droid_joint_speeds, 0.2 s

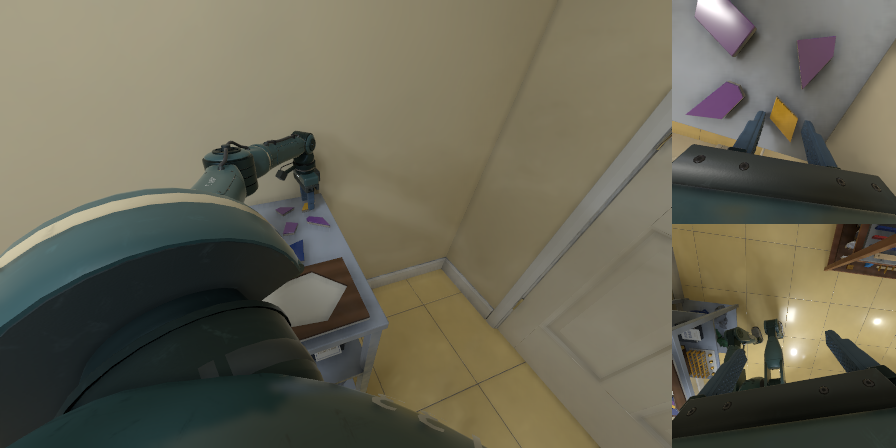R joints -12 125 34 125 -52 85 -133, 320 -266 296, 0 0 -100, 0 -100 0, 110. L joints 65 67 -69 40 85 -81 141, 431 665 28, 0 0 -100, 19 98 0, 51. Torso joints 325. Base. Head 52 40. Camera 82 67 502, 48 60 -64, 78 -62 0

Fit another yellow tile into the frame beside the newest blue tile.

[0.00, 0.00, 0.00, 0.00, 0.00, 0.00, 0.00, 0.00, -0.06, -0.03, 0.01, -0.05, 0.02, 0.06, -0.02, 0.54, 0.000, 0.000, 0.000, 0.00, 0.00, 0.00]
